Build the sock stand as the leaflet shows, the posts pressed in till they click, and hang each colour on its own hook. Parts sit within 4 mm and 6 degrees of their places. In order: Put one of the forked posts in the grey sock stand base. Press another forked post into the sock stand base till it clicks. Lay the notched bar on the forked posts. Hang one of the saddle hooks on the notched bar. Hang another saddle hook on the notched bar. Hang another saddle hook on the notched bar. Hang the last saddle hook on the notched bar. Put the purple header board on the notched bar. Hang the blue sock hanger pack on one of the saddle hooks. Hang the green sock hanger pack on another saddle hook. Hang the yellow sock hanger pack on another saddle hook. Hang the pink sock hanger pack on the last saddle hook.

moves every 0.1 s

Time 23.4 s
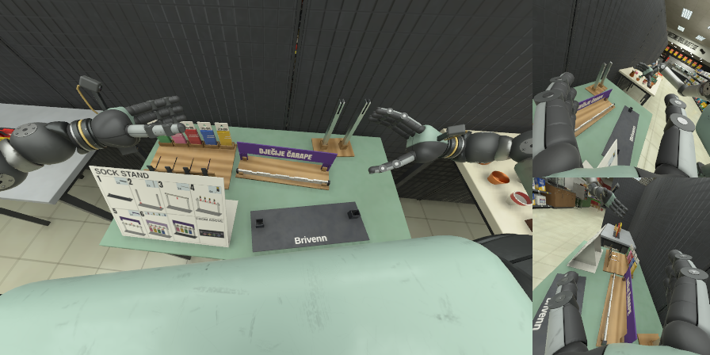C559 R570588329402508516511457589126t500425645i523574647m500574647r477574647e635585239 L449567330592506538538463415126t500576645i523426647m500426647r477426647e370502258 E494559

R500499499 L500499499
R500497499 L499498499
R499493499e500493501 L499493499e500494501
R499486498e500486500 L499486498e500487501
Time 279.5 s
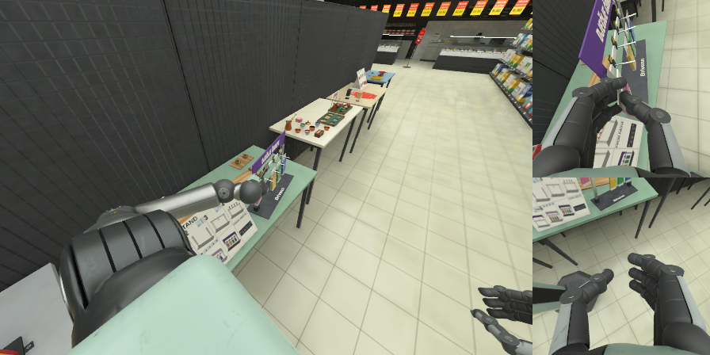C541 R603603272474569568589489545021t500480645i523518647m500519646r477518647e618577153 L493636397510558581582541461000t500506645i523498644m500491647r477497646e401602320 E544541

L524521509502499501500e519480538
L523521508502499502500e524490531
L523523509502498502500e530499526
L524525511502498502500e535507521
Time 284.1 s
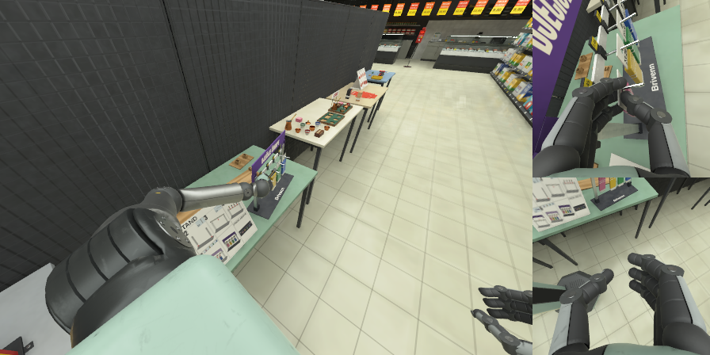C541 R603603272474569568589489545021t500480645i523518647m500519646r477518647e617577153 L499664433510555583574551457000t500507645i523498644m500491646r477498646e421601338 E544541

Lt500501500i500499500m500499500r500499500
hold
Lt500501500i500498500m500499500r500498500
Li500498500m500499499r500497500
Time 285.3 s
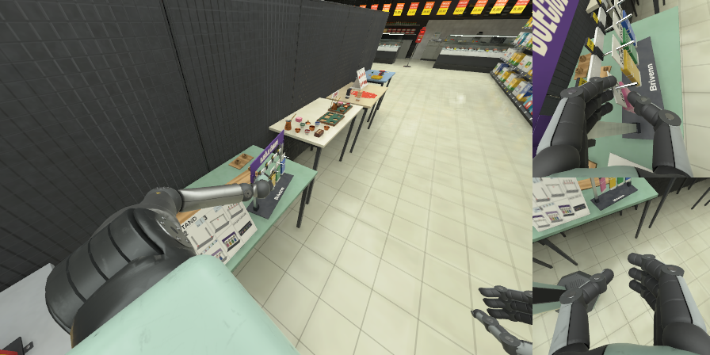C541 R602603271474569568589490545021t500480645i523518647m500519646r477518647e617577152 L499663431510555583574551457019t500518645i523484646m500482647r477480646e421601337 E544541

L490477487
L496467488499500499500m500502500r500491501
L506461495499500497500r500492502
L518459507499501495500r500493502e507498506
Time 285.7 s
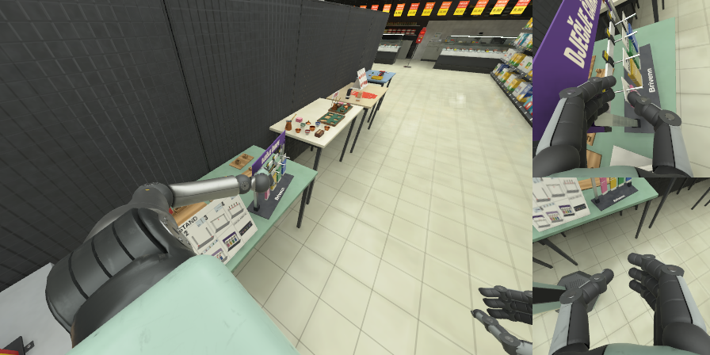C541 R603603272474569568589489545021t500480645i523518647m500519646r477518647e618577153 L501649428512555583576549457017t500518645i523484646m500483647r477473647e416596338 E544541

L528463514499501494500r500504501
L533465517499501493500r500509499
L535466513498501491500r500510499
L533467504498501488500
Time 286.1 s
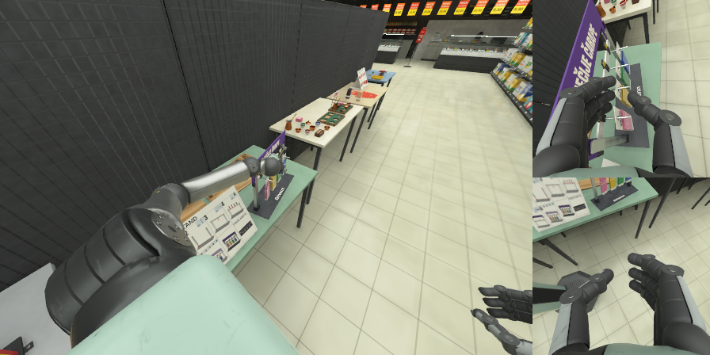C541 R603603272474569568589490545021t500480645i523518647m500519646r477518647e617577153 L515634434520555581581538455017t500518645i523484646m500484647r477481647e425600340 E544541

L526471490498501486500
L510484470498501485500r500502500e491514485
L496495457498502483500e478524469
L487503454498502483500e474531456
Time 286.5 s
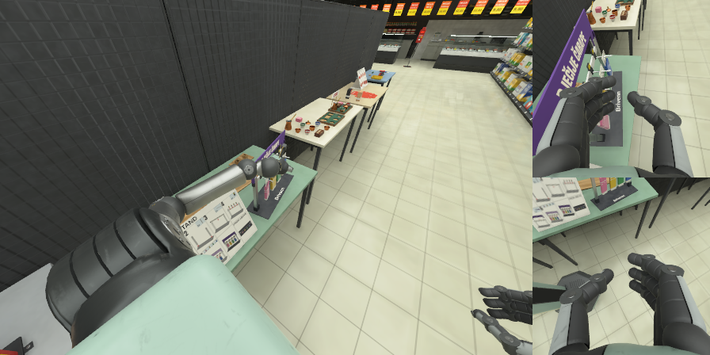C541 R602603271474569568589489545021t500480645i523518647m500519646r477518647e617577152 L519629421534552578586516452017t500518645i523484646m500484647r477483647e423607334 E544541

L484505459498501485500e474524458
L486503467499500489500
L491502477499500492500
L496501489
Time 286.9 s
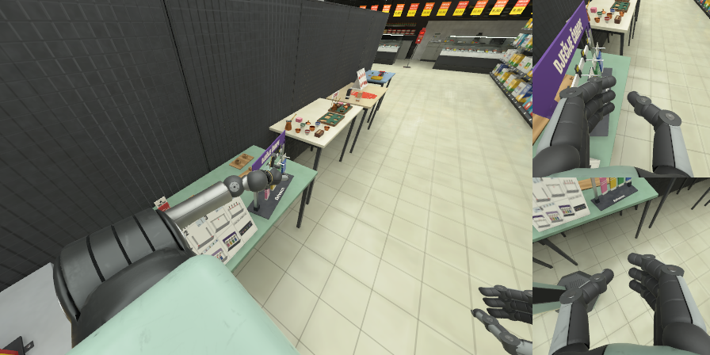C541 R603603272474569568589489545021t500480645i523518647m500519646r477518647e618577153 L514630409542548577587502451017t500518645i523484646m500484647r477484647e413614320 E544541

L499500497
hold
hold
hold
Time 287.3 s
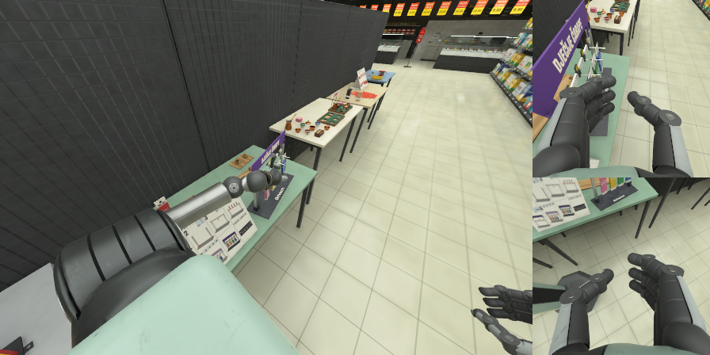C541 R603603272474569568589489545021t500480645i523518647m500519646r477518647e618577153 L514631408542548577587502451017t500518645i523484646m500484647r477484647e412614319 E544541

L498501487t500501500i500499500m500498500r500499500
L497504475t500505500i500495500m500495500r500495500
L497506465t500508500i500492500m500492500r500492500e486499485
L497507460t500511500i500489500m500489500r500489500e486498484
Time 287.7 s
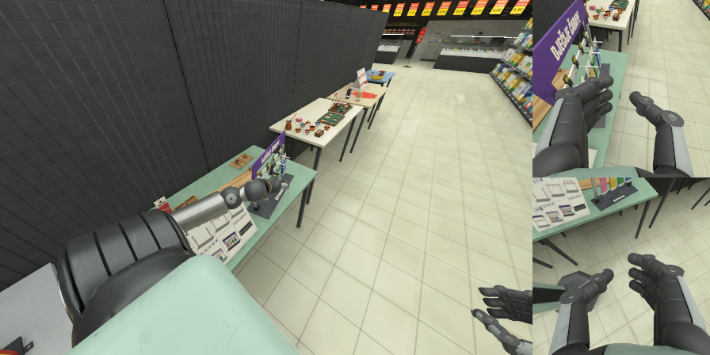C541 R603603272474569568589489545021t500480645i523518647m500519646r477518647e618577153 L513633397542548577587502451027t500523645i523478646m500478647r477478647e408614314 E544541

L498508458t500512500i500488500m500488500r500488500e487499483
L498508459t500510500i500490500m500490500r500490500e490502483
L498506466e494504486
L498505475e497505489
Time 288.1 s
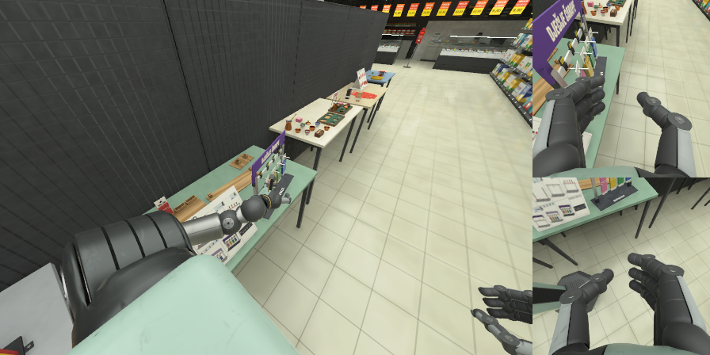C541 R603603272474569568589489545021t500480645i523518647m500519646r477518647e618577153 L512636381542548577587502451048t500533645i523468646m500468647r477468647e403614308 E544541

L498502486e500504493
L498501494e501502497
Le501501499
hold
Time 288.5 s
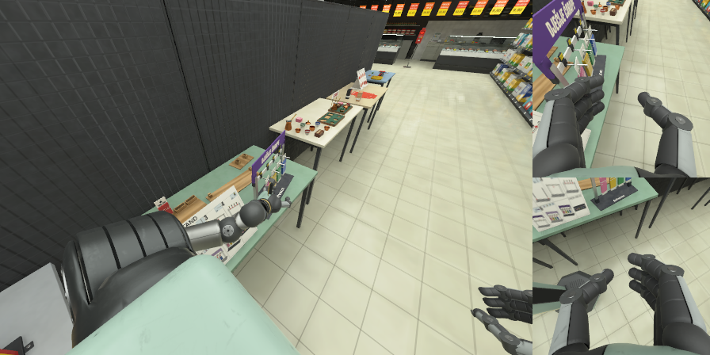C541 R603603272474569568589489545021t500480645i523518647m500519646r477518647e618577153 L512637379542548577587502451050t500534645i523467646m500467647r477467647e403615305 E544541

hold
hold
L502503511500497499500
L505508523500493499500
L507514532499490500500e532519511
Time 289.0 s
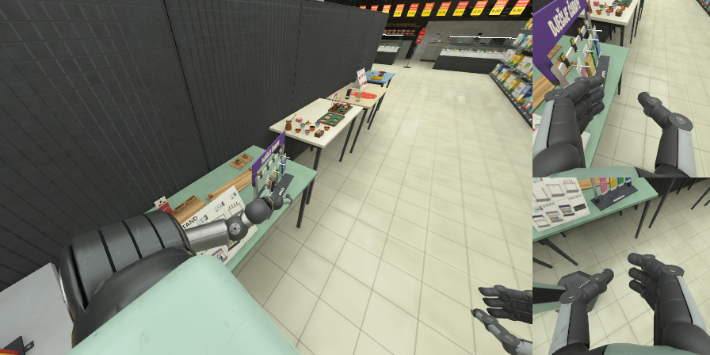C541 R603603272474569568589489545021t500480645i523518647m500519646r477518647e618577153 L514640386537548579590501457050t500534645i523467646m500467647r477467647e408619306 E544541

L507518537499487500500e539519516
L506522539499485500500e545518517
L505524538498483500500e548516518
L504524536498483500500e549512518
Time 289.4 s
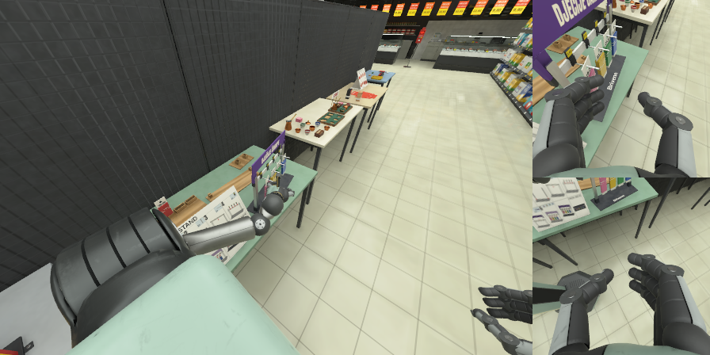C541 R603603272474569568589489545021t500480645i523518647m500519646r477518647e618577153 L516650402518550585598500479050t500534645i523467646m500467647r477467647e426626313 E544541

L502525533498483500500e548509516
L499527531498483500500e548506513
L497528529499483500500e547504511
L495527528499483500500e546501510
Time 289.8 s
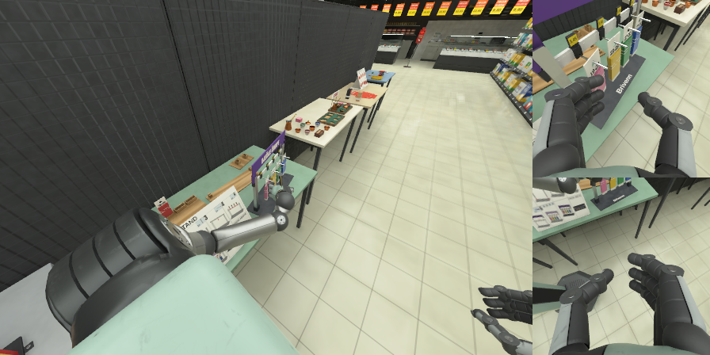C541 R603603272474569568589489545021t500480645i523518647m500519646r477518647e617577153 L516662416496552585600500504050t500534645i523467646m500467647r477467647e446629318 E544541

L493526527498484500500
L491520524498487500500
L490514518499490500500
L492507511
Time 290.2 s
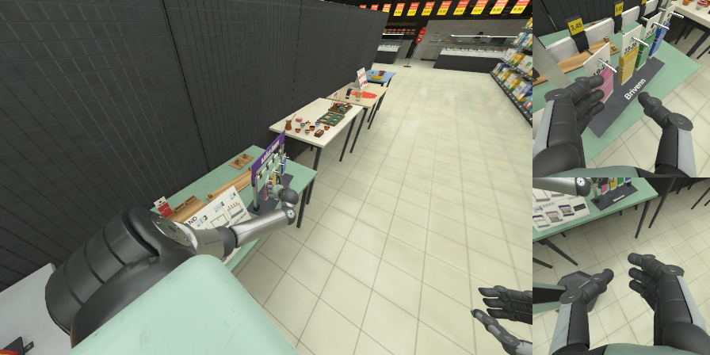C541 R602603272474569568589489545021t500480645i523518647m500519646r477518647e617577153 L512671426481554582597500522050t500534645i523467646m500467647r477467647e461628321 E544541

L496502504500498500500
hold
hold
hold
hold
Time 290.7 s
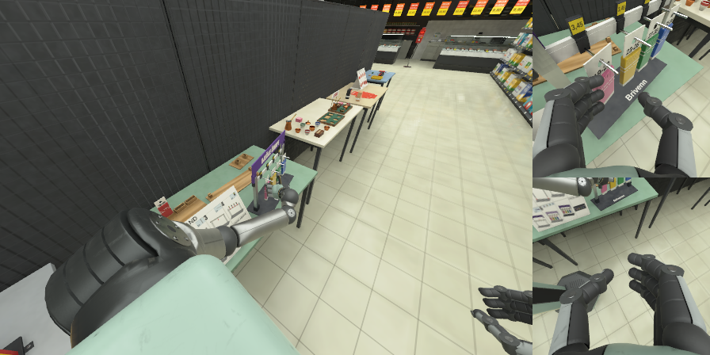C541 R603603272474569568589489545021t500480645i523518647m500519646r477518647e617577153 L512671426480554582597500523050t500534645i523467646m500467647r477467647e462628321 E544541

hold
L498499500
hold
hold
L499500500
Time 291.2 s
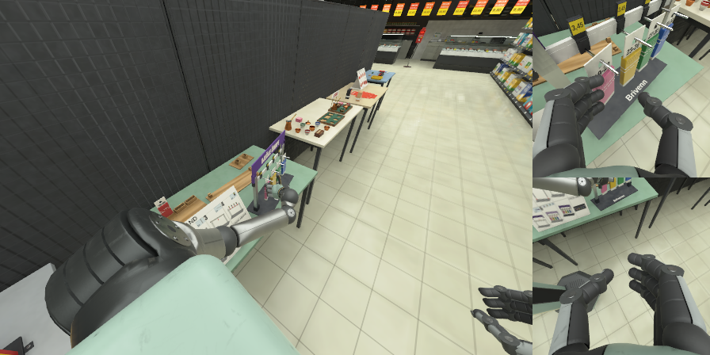C541 R603603272474569568589489545021t500480645i523518647m500519646r477518647e617577153 L511671426480554582597500523050t500534645i523467646m500467647r477467647e462628321 E544541

hold
hold
L497500501499500499500
L495501502
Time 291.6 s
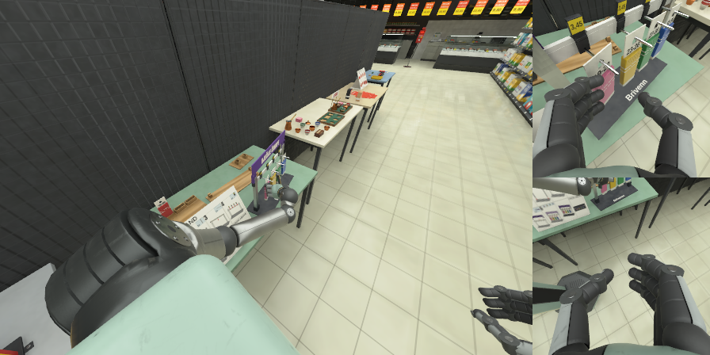C541 R603603272474569568589489545021t500480645i523518647m500519646r477518647e617577153 L511671427481555581597500523050t500534645i523467646m500467647r477467647e462628321 E544541

L493502503499500499500
L493501503
L494500503
L495500503
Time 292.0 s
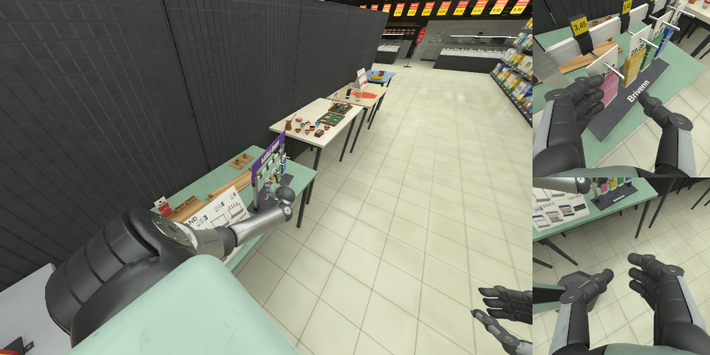C541 R603603272474569568589489545021t500480645i523518647m500519646r477518647e617577153 L509672429481555581597500523050t500534645i523467646m500467647r477467647e461628321 E544541

L496499501
L497499500
hold
hold
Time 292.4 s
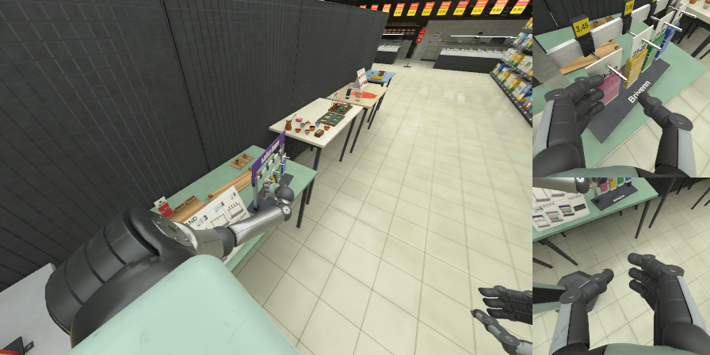C541 R603603272474569568589489545021t500480645i523518647m500519646r477518647e617577153 L508672429481555581597500523050t500534645i523467646m500467647r477467647e460628321 E544541

hold
L507498493
L514496486e508499502
L519493477e508499501
